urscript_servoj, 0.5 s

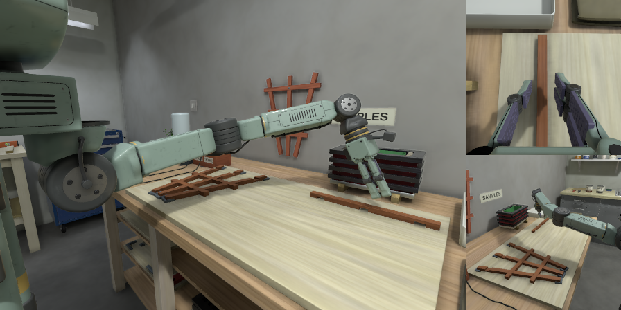R joints -2 97 81 47 71 81 43, 853 -368 93, 0 -46 -89, -100 -1 0, 37. Torso joints 621. Base. Camera 144 -514 311, 68 70 -19, 71 -70 -2
servoj([-0.0302, 1.6991, 1.4204, 0.8288, 1.2477, 1.4166, 0.7476])
rq_move(176)
set_torso([0.621])
set_base([0.000, 0.000, 0.0000])

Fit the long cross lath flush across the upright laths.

servoj([0.0051, 1.6944, 1.4267, 0.7873, 1.2557, 1.4051, 0.7573])
set_base([0.000, 0.000, 0.0001])
